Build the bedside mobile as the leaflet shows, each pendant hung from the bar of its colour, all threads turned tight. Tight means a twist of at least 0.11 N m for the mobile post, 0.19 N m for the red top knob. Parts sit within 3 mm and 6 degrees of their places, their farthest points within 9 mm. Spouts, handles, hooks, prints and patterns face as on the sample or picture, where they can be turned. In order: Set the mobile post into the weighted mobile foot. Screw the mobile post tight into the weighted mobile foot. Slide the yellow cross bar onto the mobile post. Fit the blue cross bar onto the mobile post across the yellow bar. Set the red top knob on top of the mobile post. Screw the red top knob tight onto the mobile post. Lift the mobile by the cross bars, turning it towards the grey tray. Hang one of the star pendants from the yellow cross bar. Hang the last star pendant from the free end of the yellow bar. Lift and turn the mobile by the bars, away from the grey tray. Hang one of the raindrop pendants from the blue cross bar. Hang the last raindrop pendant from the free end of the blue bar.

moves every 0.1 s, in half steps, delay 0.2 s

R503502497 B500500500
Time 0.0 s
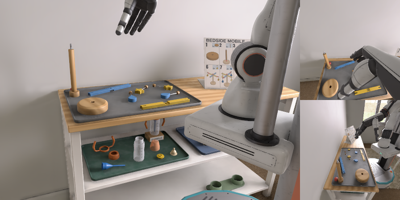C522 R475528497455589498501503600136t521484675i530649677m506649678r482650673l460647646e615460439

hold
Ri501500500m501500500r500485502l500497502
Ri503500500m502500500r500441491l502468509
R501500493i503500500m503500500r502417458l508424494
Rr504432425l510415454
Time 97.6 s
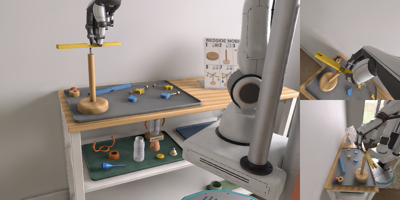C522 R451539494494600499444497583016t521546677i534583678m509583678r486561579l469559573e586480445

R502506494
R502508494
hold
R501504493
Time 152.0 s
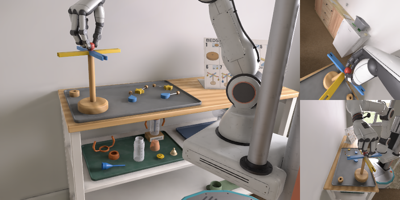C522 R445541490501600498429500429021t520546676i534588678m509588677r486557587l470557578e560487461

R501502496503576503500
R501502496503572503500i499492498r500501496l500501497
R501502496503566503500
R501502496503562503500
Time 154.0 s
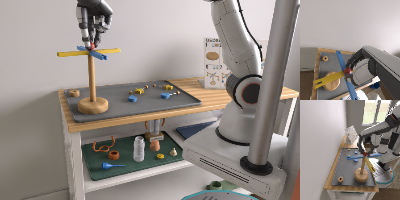C522 R445541489499600500526501597023t520543677i534587678m509587677r486560580l469560573e553488445

Rt502499500i500503500m500503500
Rt502496500i500506500m500505500r500499502l500499502
R504502495500500500500t501495500r501496505l501497507
Rt500497500m500503501r500498508l500498504
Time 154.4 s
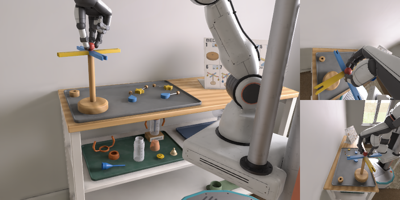C522 R445542489500600499533501594029t521541677i534591678m509591677r486560580l469560573e548491446

R504502495500490500500l502497505
R504502495500468500500t500501500r500500504l501498504
R504498495502446501500r500500503l501498504
R502498494502430501500r500500503
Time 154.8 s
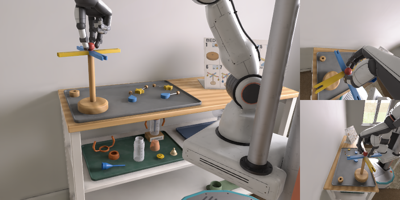C522 R445542490501600499528501596037t522537677i534595678m509595678r486557588l470556579e548490446

R502498494500422503500r500500503l501500502
R501498496500418503500r500500503l501501502
R503498497500412503500r500500503l500501502
R502498494499414504500
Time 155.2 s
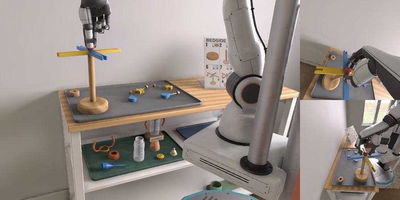C522 R445542490501600499475501597036t522538677i534595678m509595678r486557592l470555583e565483446

R504496495499422504500
R504498495499430504500
R504498495499434504500
R503498497499440504500
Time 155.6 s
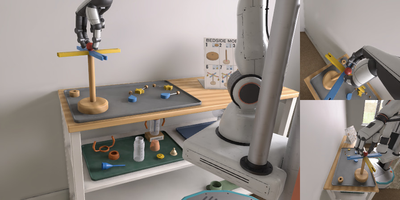C522 R445542489502600499423502564036t522538677i534595678m509595678r486557594l470555584e580480446

R501498498500442503500
R500500497500444503500
R501500496497442503500
R503500497497442503500
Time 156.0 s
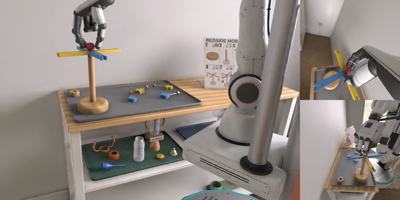C522 R445542490501600500403501523036t522538677i534595678m509595678r486557594l470555585e583480446

R503498497499440502500
R501500496498434499500
R501502496498430499500
R501502496497426500500
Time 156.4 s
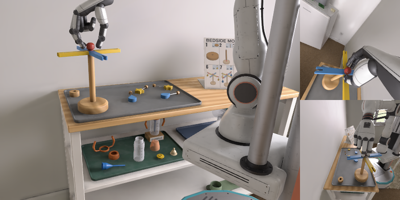C522 R445541490500600500403500478036t522538677i534595678m509595678r486557594l470555585e578481450

R504500495497422500500i499499500m500499500
R504502495497422497500t500505500i499494500m500494500
R502504494497428497500i500494500
R505510491495434496500t500505500i500494500m500494500
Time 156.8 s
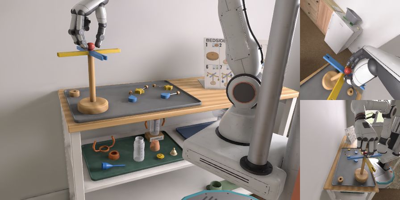C522 R445541490499600500430499429035t522538677i534595678m509594678r486557594l470555585e564485459

R512518489495440493500t499504500i500499500m500500499
R517532486496446489500t499504500
R518536484495466488500t500504500m500501500
Rt500505500
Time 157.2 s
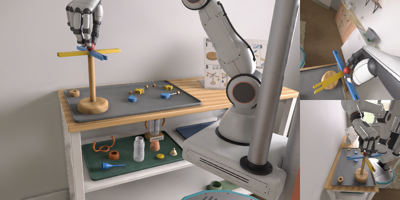C522 R445539490497600500471499404025t521544677i534592679m509589678r486557594l470555585e548494468

R519532487496514489500t500504499i500495499m500498500r500500499
R515524489498536493500t501509497i499492498m500496498r500500496l501501497
R506508492498554499500t503515495i499490497m500493497l501501496
R504502495502566501500i499493498r500500496
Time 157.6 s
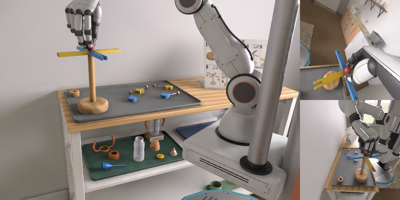C522 R445541490500600499469499405022t519545677i534589678m509589678r486557593l470556584e546495469

R502500494502570501500t505515496r500500496l501501496
R502500494500576503500r500500496
R501500496502580504500r500501496l500501497
R502500494503578503500t504515496r500501496l500501497
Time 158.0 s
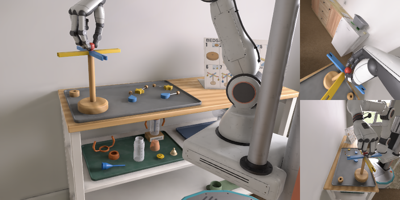C522 R445541490501600498431500428022t520546676i534589678m509589677r486557588l470557579e558488463

R502500494503574503500
R501500496503568503500r499501496l500501497
R501500496503566503500
R500500494503564503500m499495498r499501497l500501497
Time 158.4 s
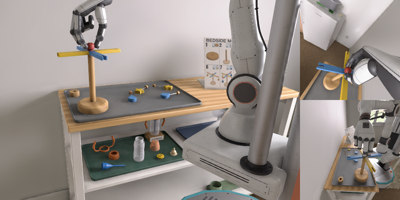C522 R446542490501600498403500476022t521546676i534589678m509589677r486558583l470558575e574482453

R500500494504560501500
R500500494503558500500r500502499
R500502494503558500500
R501502496503558500500
